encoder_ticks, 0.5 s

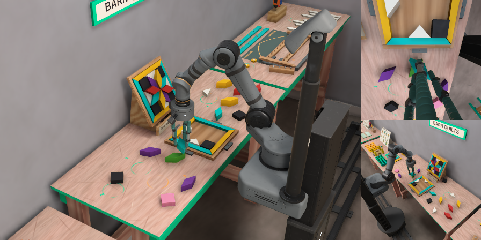R joints 35 -48 25 115 -11 46 47, 510 -17 94, 0 1 -100, -73 -68 -1, 44. Torso joints 763. Base. Camera -412 1479 1377, 44 -71 -55, -85 -53 0
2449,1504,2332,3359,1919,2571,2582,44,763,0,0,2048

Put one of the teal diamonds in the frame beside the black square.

2550,1586,2327,3385,1919,2549,2592,38,763,0,0,2048
